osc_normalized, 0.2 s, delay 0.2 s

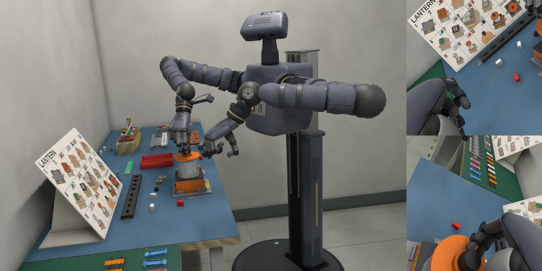R 460 31 163, 0 0 -100, 65 76 0, 22, tips 13 29 124, 24 67 125, 6 65 125, -10 42 56, -22 41 51. L 449 290 191, 0 0 -100, -91 42 0, 30, tips 16 -16 107, 16 -78 107, 6 -44 74, -10 -41 66, -21 -39 60. Base. Camera 904 1241 555, -38 -89 -26, -91 41 -9

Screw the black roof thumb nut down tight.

[0.000, 0.001, 0.002, -0.004, 0.002, -0.645, 0.85, 0.000, 0.000, 0.000, 0.000, 0.000, 0.000, 0.000, 0.000, 0.000, 0.000, 0.000, 0.000, 0.000, 0.000, 0.000, 0.000, 0.000, 0.000, 0.000, 0.000, 0.000, 0.39, 0.000, 0.000, 0.000, 0.000, 0.000, 0.000, 0.000, 0.000, 0.000, 0.000, 0.000, 0.000, 0.000, 0.000, 0.000, 0.000, 0.000, 0.000]
